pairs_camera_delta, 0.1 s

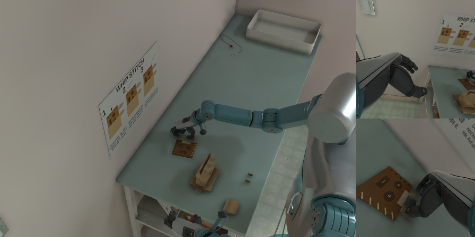R 24 90 1757, 1 69 72, -96 -19 19, 18, tips 17 24 106, 17 71 108, 7 43 75. L 21 321 1228, 2 -9 100, 100 9 -1, 58, tips 15 -10 124, 21 -83 125, 4 -83 125. Base. Camera 1339, 0 -69 -72

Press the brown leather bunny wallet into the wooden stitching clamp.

R: position x=-1 y=+0 z=+0 rotation rx=+0.1 ry=-0.2 rz=+0.1 grip=-1 thumb thumb_x=+0 thumb_y=+0 thumb_z=+0 index index_x=+0 index_y=+0 index_z=+0 middle middle_x=+0 middle_y=+0 middle_z=+0 | L: position x=+0 y=+0 z=+0 grip=+1 thumb thumb_x=+0 thumb_y=+1 thumb_z=+0 index index_x=+0 index_y=+0 index_z=+0 middle middle_x=+0 middle_y=+1 middle_z=+0 | base forward=+0 left=+0 turn_left=+0.0
